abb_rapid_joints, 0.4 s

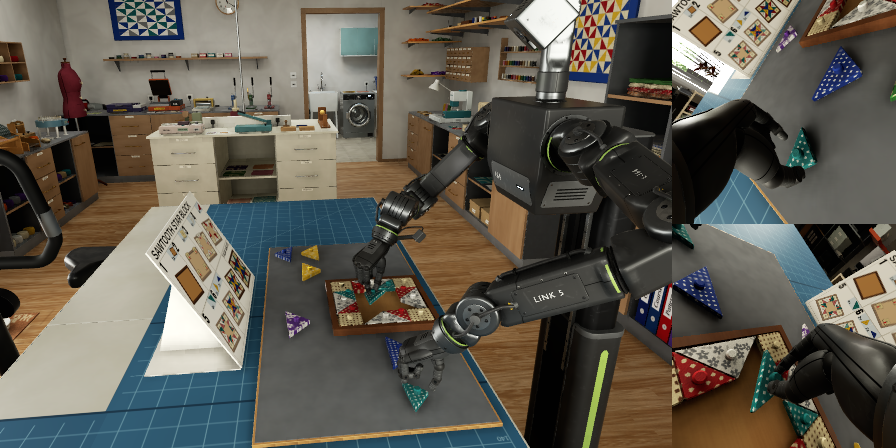R joints 37 20 -62 109 21 -76 36, 456 35 74, 0 0 -100, 84 54 0, 4, tips 12 25 105, 14 47 106, 6 37 54, -9 35 48, -18 35 44. L joints 48 83 -83 111 67 -23 5, 425 343 46, 0 0 -100, -86 51 0, 24, tips 13 -14 104, 13 -64 105, 5 -37 63, -8 -34 55, -18 -33 50. Torso joints 885. Base. Camera 636 1031 597, -9 -94 -33, -99 10 -2
T_ROB_R: MoveAbsJ [37.0,19.8,-62.4,108.9,21.5,-75.9,36.0], vmax, fine, tool0;
T_ROB_R: g_MoveTo 4.3;
T_ROB_R: Set_thumb [12.5,25.4,105.1];
T_ROB_R: Set_index [13.9,47.1,106.3];
T_ROB_R: Set_middle [5.6,37.4,54.2];
T_ROB_R: Set_ring [-8.7,35.3,48.4];
T_ROB_R: Set_little [-18.1,34.5,43.8];
T_ROB_L: MoveAbsJ [48.1,82.9,-83.1,110.7,67.5,-22.9,5.1], vmax, fine, tool0;
T_ROB_L: g_MoveTo 24.1;
T_ROB_L: Set_thumb [12.7,-14.0,104.3];
T_ROB_L: Set_index [12.9,-64.5,105.4];
T_ROB_L: Set_middle [4.8,-36.9,62.5];
T_ROB_L: Set_ring [-8.2,-33.7,55.3];
T_ROB_L: Set_little [-17.6,-33.0,49.6];
Set_torso [884.6];
Set_base [0.0,0.0,0.0];

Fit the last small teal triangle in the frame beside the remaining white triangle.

T_ROB_R: MoveAbsJ [37.4,11.7,-63.7,100.0,14.9,-76.1,40.6], vmax, fine, tool0;
T_ROB_R: g_MoveTo 0.0;
T_ROB_R: Set_thumb [13.4,35.4,102.7];
T_ROB_R: Set_index [15.5,37.1,103.2];
T_ROB_R: Set_middle [5.6,37.4,54.1];
T_ROB_R: Set_ring [-8.9,35.4,48.3];
T_ROB_R: Set_little [-17.6,33.8,44.3];
T_ROB_L: MoveAbsJ [48.1,82.9,-83.1,110.9,67.2,-23.0,5.4], vmax, fine, tool0;
T_ROB_L: g_MoveTo 23.9;
T_ROB_L: Set_thumb [12.6,-14.2,104.3];
T_ROB_L: Set_index [12.1,-64.7,104.7];
T_ROB_L: Set_middle [4.8,-37.0,61.9];
T_ROB_L: Set_ring [-8.2,-33.6,55.2];
T_ROB_L: Set_little [-17.4,-33.1,49.7];
